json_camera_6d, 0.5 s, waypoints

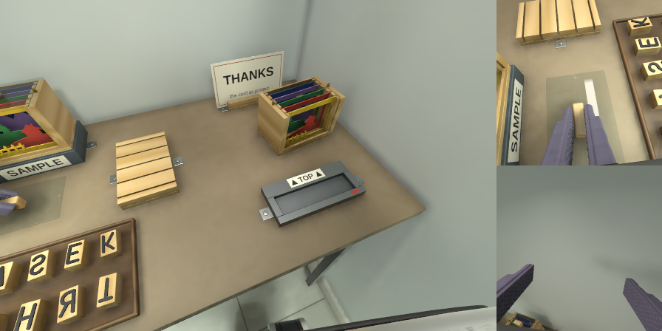R -11 -496 121, -72 -21 66, 69 -26 68, 128. L -432 66 394, 55 35 76, 36 72 -59, 15. Camera 386, 0 -64 -77
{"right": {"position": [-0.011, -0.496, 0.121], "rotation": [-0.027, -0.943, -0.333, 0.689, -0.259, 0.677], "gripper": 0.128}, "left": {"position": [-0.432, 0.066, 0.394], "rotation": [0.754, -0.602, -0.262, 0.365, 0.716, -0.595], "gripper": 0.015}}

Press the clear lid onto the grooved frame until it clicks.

{"right": {"position": [-0.010, -0.496, 0.120], "rotation": [-0.027, -0.942, -0.333, 0.688, -0.259, 0.677], "gripper": 0.128}, "left": {"position": [-0.352, 0.002, 0.370], "rotation": [0.750, -0.610, -0.256, 0.377, 0.712, -0.592], "gripper": 0.000}}
